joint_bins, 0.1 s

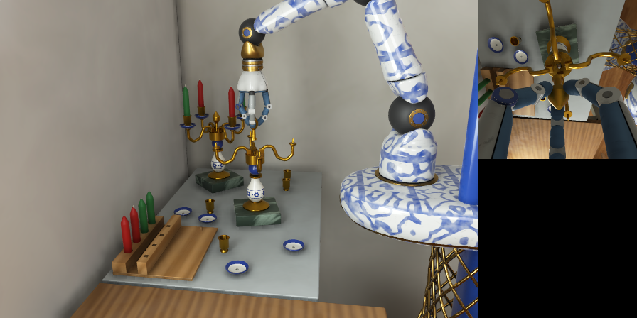R joints -11 15 -23 101 7 64 -170, 484 -60 1106, 1 0 -100, -91 41 -1, 20, tips 0 -15 145, 15 8 146, -18 10 146. Torso joints 587. Base. Camera 258 1178 1395, 21 -93 -30, -98 -21 -3

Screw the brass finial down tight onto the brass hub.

130 130 128 130 129 124 126 9 128 128 128 128 128 128 128 128 128 128 128 128 128
